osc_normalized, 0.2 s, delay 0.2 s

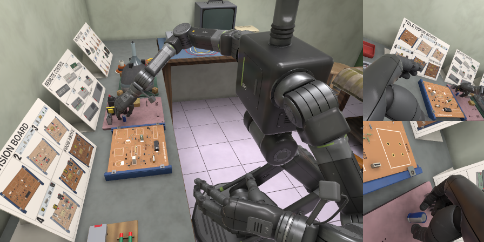R 559 -295 30, 17 -29 -94, 87 50 0, 14, tips 15 26 124, 15 67 125, 7 43 74, -10 41 66, -22 39 59. L 277 351 281, 9 -96 -27, -99 -8 -7, 96, tips 15 12 123, 21 -106 124, 4 -106 125, -13 -107 122, -28 -104 102. Base. Camera 414 658 685, -11 -79 -60, -99 15 -1

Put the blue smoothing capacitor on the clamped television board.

[0.000, 0.000, 0.000, 0.000, 0.000, 0.000, 0.89, 0.000, 0.013, 0.000, 0.007, -0.018, 0.000, 0.000, 0.000, 0.000, 0.000, 0.000, 0.000, 0.000, 0.000, 0.000, 0.000, 0.000, 0.000, 0.000, 0.000, 0.000, -1.00, 0.000, 0.000, 0.000, 0.000, 0.000, 0.000, 0.000, 0.000, 0.000, 0.000, 0.000, 0.000, 0.000, 0.000, 0.000, 0.000, 0.000, 0.000]
